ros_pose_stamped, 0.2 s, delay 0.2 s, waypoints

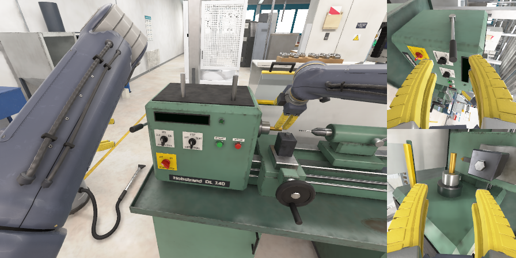R 823 -78 426, 66 13 -74, -73 -14 -67, 80. L 510 495 405, 93 -20 -32, 33 6 94, 61. Camera 105 31 719, 82 30 -49, 34 -94 0
right_pose: {position: {x: 0.8230, y: -0.0780, z: 0.4262}, orientation: {x: -0.719, y: 0.594, z: -0.229, w: 0.277}}
right_gripper: {position: 0.0804}
left_pose: {position: {x: 0.5096, y: 0.4950, z: 0.4047}, orientation: {x: 0.597, y: 0.549, z: 0.336, w: 0.479}}
left_gripper: {position: 0.0614}

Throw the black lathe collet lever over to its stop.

finished: true
